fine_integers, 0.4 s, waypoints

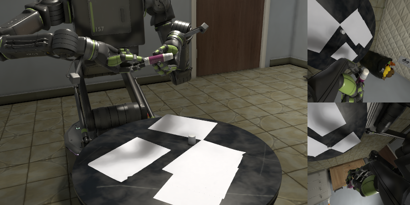R 458 16 673, 37 93 4, -69 30 -66, 6, tips 16 38 123, 23 58 125, 6 60 124, -10 40 63, -21 39 57. L 469 67 674, 56 -80 19, -34 -1 94, 15, tips 14 -31 124, 25 -60 126, 7 -62 125, -10 -43 56, -22 -42 51. Camera 1306 -210 869, -89 28 -35, 31 95 -5
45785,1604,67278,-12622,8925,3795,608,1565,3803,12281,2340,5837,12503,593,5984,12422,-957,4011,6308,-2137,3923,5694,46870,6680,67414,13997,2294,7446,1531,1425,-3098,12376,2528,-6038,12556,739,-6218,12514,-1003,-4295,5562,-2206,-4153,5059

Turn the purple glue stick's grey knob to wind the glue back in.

45786,1772,67553,-14150,5631,81,0,1577,4298,12069,2251,5354,12311,594,5676,12319,-957,4111,6208,-2140,4022,5580,46784,6557,67344,14007,2252,7397,35,2025,-6398,10876,2103,-4264,11858,546,-4558,11731,-1033,-4234,5587,-2139,-4154,5138
